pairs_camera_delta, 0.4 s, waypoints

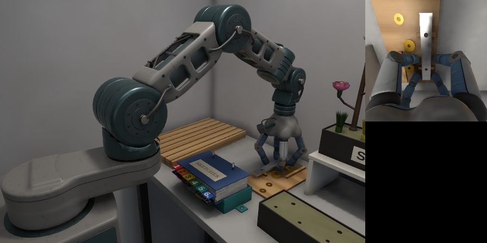R 300 123 881, 2 93 37, 18 -37 91, 52, tips 0 -35 158, 36 0 158, 0 35 157, -36 0 157. Base. Camera 471, -2 -93 -37

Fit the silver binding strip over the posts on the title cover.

position x=+0 y=-1 z=-1 rotation rx=+0.0 ry=-0.1 rz=+0.0 grip=-11 thumb thumb_x=+0 thumb_y=+7 thumb_z=+0 index index_x=-5 index_y=+0 index_z=+0 middle middle_x=+0 middle_y=-4 middle_z=+0 ring ring_x=+4 ring_y=+0 ring_z=+0
